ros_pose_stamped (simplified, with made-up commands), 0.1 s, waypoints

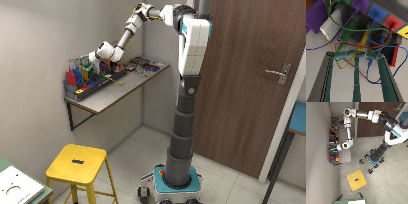R 616 -461 1007, 59 -54 -60, 67 74 -1, 3, tips 0 -10 198, -3 5 194, -8 3 198. Base. Camera 324 1204 1737, -10 -85 -52, -100 9 4
pose: {position: {x: 0.6162, y: -0.4614, z: 1.0070}, orientation: {x: 0.320, y: 0.836, z: -0.165, w: 0.415}}
gripper: {position: 0.0034}
thumb: {thumb_x: 0.0000, thumb_y: -0.0101, thumb_z: 0.1978}
index: {index_x: -0.0028, index_y: 0.0051, index_z: 0.1939}
middle: {middle_x: -0.0077, middle_y: 0.0032, middle_z: 0.1979}
base: {forward: 0.0000, left: 0.0000, turn_left: 0.000}

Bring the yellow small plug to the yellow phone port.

pose: {position: {x: 0.6150, y: -0.4643, z: 0.9926}, orientation: {x: 0.322, y: 0.839, z: -0.164, w: 0.407}}
gripper: {position: 0.0570}
thumb: {thumb_x: 0.0000, thumb_y: 0.0259, thumb_z: 0.1803}
index: {index_x: -0.0331, index_y: -0.0194, index_z: 0.1719}
middle: {middle_x: 0.0359, middle_y: -0.0208, middle_z: 0.1706}
base: {forward: 0.0002, left: 0.0000, turn_left: 0.000}
